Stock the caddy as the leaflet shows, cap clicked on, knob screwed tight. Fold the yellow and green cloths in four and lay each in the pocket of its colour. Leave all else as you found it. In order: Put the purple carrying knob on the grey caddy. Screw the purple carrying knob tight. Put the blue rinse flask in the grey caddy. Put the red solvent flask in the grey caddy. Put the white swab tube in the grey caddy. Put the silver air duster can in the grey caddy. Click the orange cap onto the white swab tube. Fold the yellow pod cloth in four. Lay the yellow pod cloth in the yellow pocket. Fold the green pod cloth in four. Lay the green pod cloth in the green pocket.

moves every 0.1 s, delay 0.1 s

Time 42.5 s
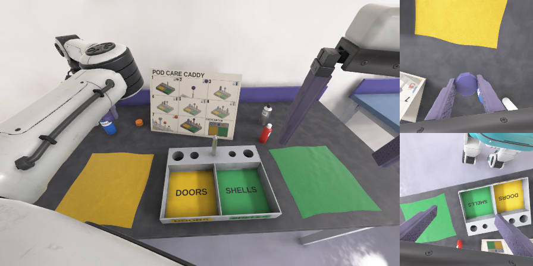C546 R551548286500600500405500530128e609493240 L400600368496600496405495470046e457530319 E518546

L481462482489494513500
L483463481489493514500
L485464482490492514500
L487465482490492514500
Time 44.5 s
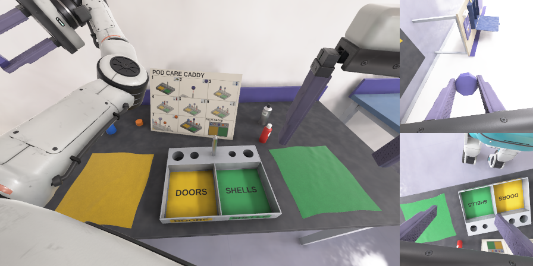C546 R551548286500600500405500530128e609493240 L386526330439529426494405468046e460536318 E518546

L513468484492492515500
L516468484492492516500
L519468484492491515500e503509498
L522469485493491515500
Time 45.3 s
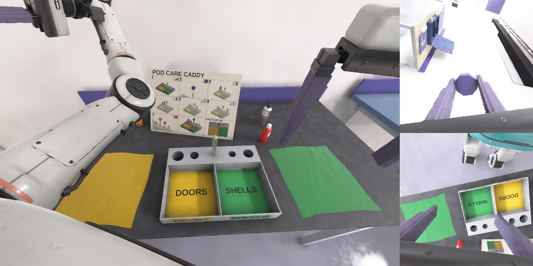C546 R551548286500600500405500530128e609493240 L402499316458486410542410494046e459546318 E518546

L537478487495488514500e488517500
L539481488496487514500e486515500
L541484488498487514500e484513500
L542488488499487514500e482513500
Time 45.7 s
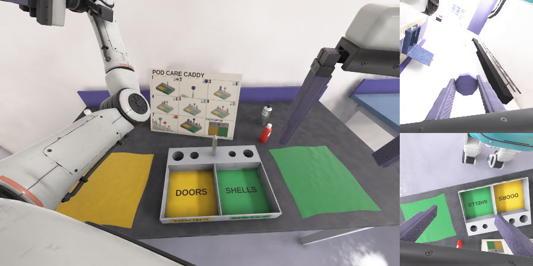C546 R551548286500600500405500530128e609493240 L418489310479473406560421510046e454553318 E518546

L542492489501487514500e483509500
L542495490502487514500e481506501
L542499491503487514500
L541502492504488515500e484501501
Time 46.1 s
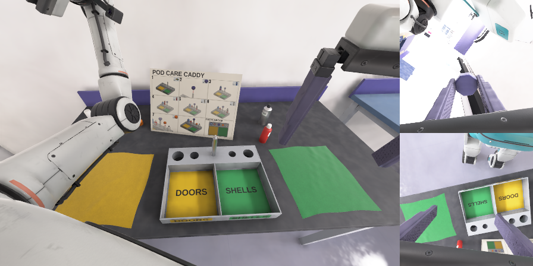C546 R551548286500600500405500531128e609493240 L437485305503472404572434521046e447557318 E518546

L540505493506489515500e479497502
L539508495507489514500e474495502
L537511497507490514500e470493501
L536514498508490515500e470489501
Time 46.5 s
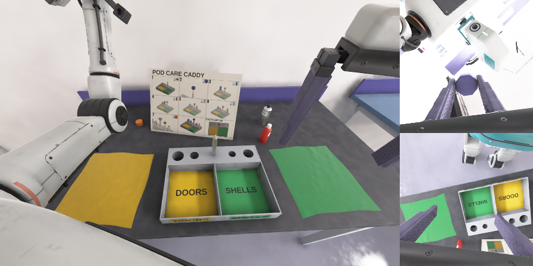C546 R551548286500600500405500531128e609493240 L455487302524483404581449529046e439556319 E518546

L535516500509490515500e470484500
L533518502509491514500e473481500
L532521504510492514500e475477499
L531523507510492514500e478474499
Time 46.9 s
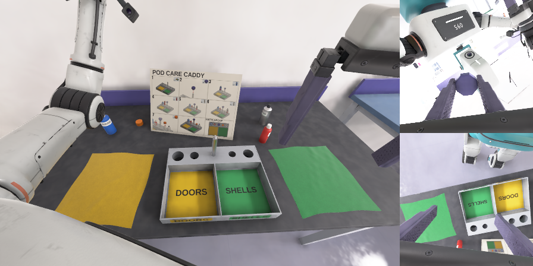C546 R551548286500600500405500530128e609493240 L471495302538502408586464535046e427550319 E518546

L529525509511492514500e481469499
L527526511511493513500e486469499
L524527513512493513500e491469498
L522528515512493514500e498472499
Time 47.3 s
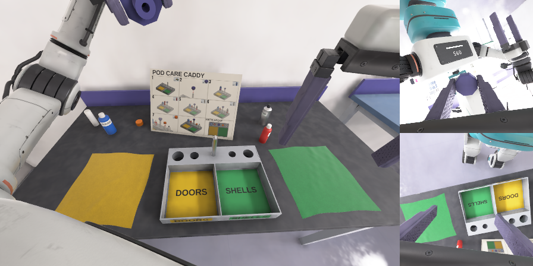C546 R551548286500600500405500530128e609493240 L484506306544524414589477539046e419538318 E518546

L519529516512494514500e502474499
L517529516511494514500e504477499
L514528516511494515500e506480499
L512529516511494515500e507482499
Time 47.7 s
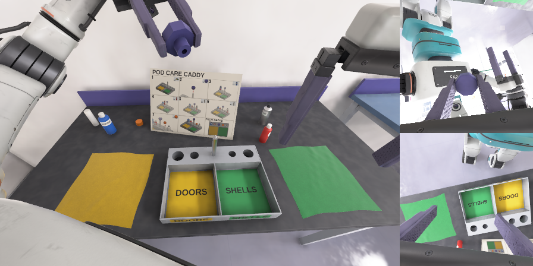C546 R551548286500600500405500531128e609493240 L492518313544548424589489544046e420527318 E518546

L511529516511494514500e507485499
L510528516511493514500
L509527515511493514500e507487499
L508527514510493514500e506486498
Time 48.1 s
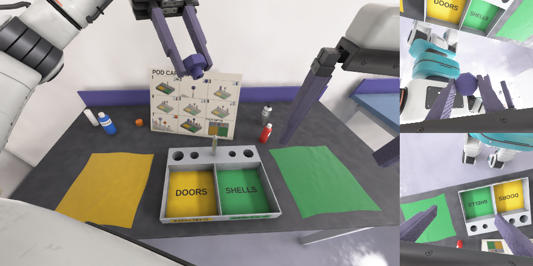C546 R551548286500600500405500531128e609493240 L497531320537568437586501552046e423521318 E518546

L508528514510492514500e507489499
L508529514511492514500
L508529513511492513500
L508530512511492512500
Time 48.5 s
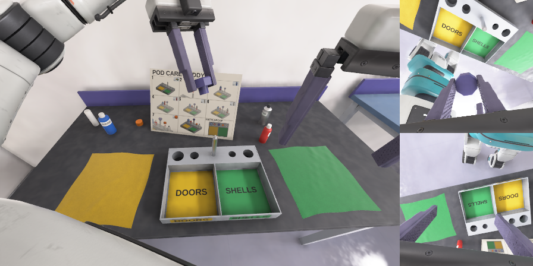C546 R551548286500600500405500530128e609493240 L500544326527584452578510562046e427516317 E518546

L508530512512491512500
L508531512512491512500
L507532511513492511500
L507534511514492510500
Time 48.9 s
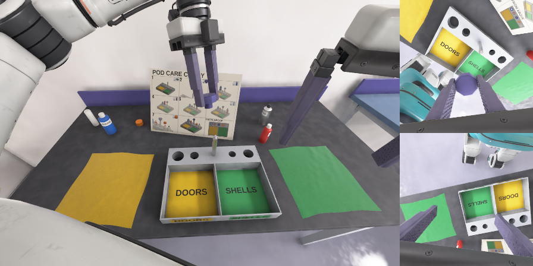C546 R551548286500600500405500531128e609493240 L504557331515594471567512573046e430515317 E518546

L506535510514492509500
L505534509513493507500
L504529507511495505500
L502521504509497504500
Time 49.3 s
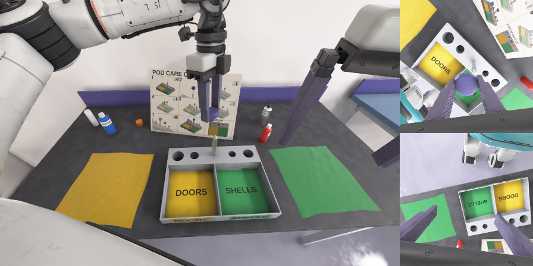C546 R551548286500600500405500530128e609493240 L507572336504600492557505582046e434515318 E518546

L501511502
hold
hold
hold
